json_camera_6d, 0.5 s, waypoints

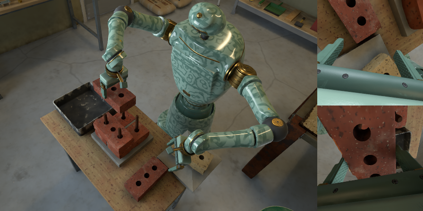R -200 -69 992, -18 55 81, -70 51 -50, 92. L 54 227 983, -46 44 77, -4 -88 48, 106. Base. Camera 1762, 9 -62 -78
{"right": {"position": [-0.200, -0.069, 0.992], "rotation": [0.689, 0.661, -0.297, -0.702, 0.507, -0.499], "gripper": 0.092}, "left": {"position": [0.054, 0.227, 0.983], "rotation": [-0.889, -0.190, -0.417, -0.035, -0.879, 0.476], "gripper": 0.106}, "base": [0.000, 0.000, 0.000]}

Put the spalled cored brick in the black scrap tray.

{"right": {"position": [-0.339, -0.134, 1.046], "rotation": [0.681, 0.670, -0.294, -0.708, 0.502, -0.496], "gripper": 0.082}, "left": {"position": [-0.014, 0.247, 0.954], "rotation": [-0.861, 0.282, -0.424, -0.465, -0.775, 0.428], "gripper": 0.109}, "base": [0.000, 0.000, 0.000]}
